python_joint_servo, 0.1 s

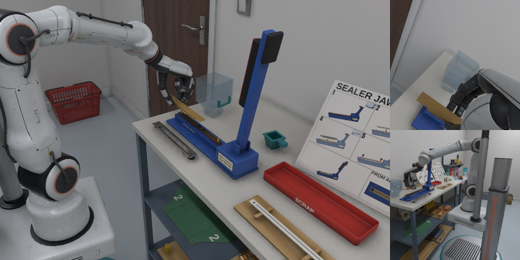R joints -35 -9 119 -41 43 34, 517 257 123, 5 -1 -100, 99 14 5, 19, tips 22 47 176, 34 87 178, 9 88 177, -14 61 79, -31 59 72. Torso joints 354. Base. Camera 98 -782 670, 37 77 -52, 90 -43 1
arm.servo_j([-0.607, -0.159, 2.076, -0.714, 0.756, 0.593])
arm.gripper.move(0.019)
arm.move_thumb(0.022, 0.047, 0.176)
arm.move_index(0.034, 0.087, 0.178)
arm.move_middle(0.009, 0.088, 0.177)
arm.move_ring(-0.014, 0.061, 0.079)
arm.move_little(-0.031, 0.059, 0.072)
torso.move(0.354)
base.move(0.000, 0.000, 0.000)

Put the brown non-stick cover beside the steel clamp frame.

arm.servo_j([-0.747, -0.166, 2.086, -0.816, 0.839, 0.738])
arm.gripper.move(0.004)
arm.move_thumb(0.023, 0.063, 0.171)
arm.move_index(0.033, 0.080, 0.176)
arm.move_middle(0.009, 0.080, 0.174)
arm.move_ring(-0.014, 0.062, 0.079)
arm.move_little(-0.030, 0.059, 0.072)
